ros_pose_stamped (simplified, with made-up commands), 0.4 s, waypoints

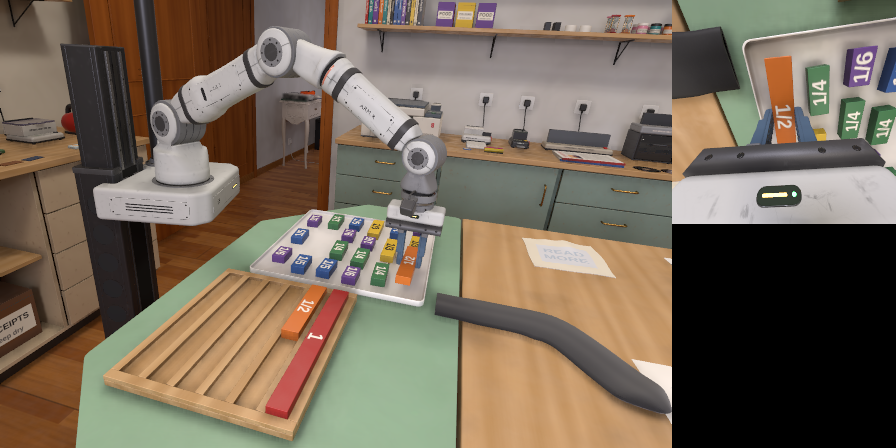R 672 -313 910, -1 1 -100, -97 25 1, 29. Base. Camera 547 -1098 1295, -4 93 -37, 100 6 6
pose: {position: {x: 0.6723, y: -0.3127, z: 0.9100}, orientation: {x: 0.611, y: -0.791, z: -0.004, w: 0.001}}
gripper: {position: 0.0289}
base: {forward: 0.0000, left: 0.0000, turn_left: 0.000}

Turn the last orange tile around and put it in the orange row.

pose: {position: {x: 0.6294, y: -0.3745, z: 0.9275}, orientation: {x: 0.356, y: -0.934, z: -0.003, w: 0.003}}
gripper: {position: 0.0191}
base: {forward: 0.0001, left: 0.0000, turn_left: 0.000}
